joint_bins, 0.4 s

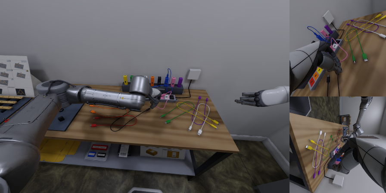R joints 3 86 8 106 135 -63 -117, 549 -450 187, 70 26 -67, -34 94 0, 15, tips 15 28 134, 16 72 135, 7 48 80, -11 44 71. L joints 69 41 -74 124 41 -73 67, 569 -22 90, 1 0 -100, -83 56 0, 0, tips 19 -45 124, 19 -58 125, 7 -48 70, -11 -46 62. Torso joints 652. Base. Head 4 42. Camera 138 4 557, 74 6 -67, 7 -100 0

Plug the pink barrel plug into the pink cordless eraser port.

128 128 128 128 128 128 128 38 128 128 128 128 128 128 128 128 128 128 128 128 162 132 149 124 175 117 122 0 128 128 128 128 128 128 128 128 128 128 128 128 128 128 128 128 128 128
